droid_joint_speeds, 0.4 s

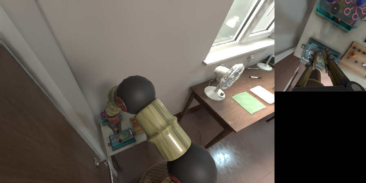R joints -31 18 38 96 0 28 167, 466 261 95, -1 0 -100, 69 -72 0, 22. Torso joints 267. Camera 55 181 977, 66 -12 -74, -17 -99 0

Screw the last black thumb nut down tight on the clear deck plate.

[0.00, 0.00, 0.00, 0.00, 0.00, 0.00, 0.01, 0.76, 0.000]
